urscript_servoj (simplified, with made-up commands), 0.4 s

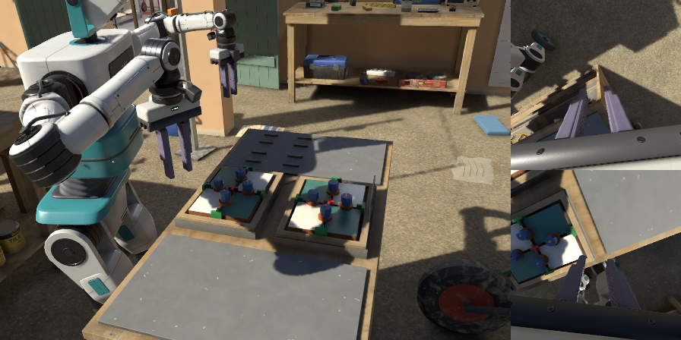R joints 96 69 -72 129 -73 106 110, 325 -274 185, 0 1 -100, -73 -69 -1, 36. L joints 102 82 -93 113 95 -98 -6, 377 411 126, 0 0 -100, 60 80 0, 29. Torso joints 366. Camera 556 -1146 659, -6 87 -48, 100 4 -4
right: servoj([1.6736, 1.1968, -1.2485, 2.2517, -1.2676, 1.8565, 1.9192])
right: rq_move(183)
left: servoj([1.7803, 1.4361, -1.6198, 1.9643, 1.6592, -1.7029, -0.1092])
left: rq_move(197)
set_torso([0.366])

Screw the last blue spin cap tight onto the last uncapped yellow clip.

right: servoj([1.6570, 1.3046, -1.2308, 2.2936, -1.2630, 1.8673, 1.8319])
left: servoj([1.7806, 1.4356, -1.6199, 1.9652, 1.6580, -1.7034, -0.1081])
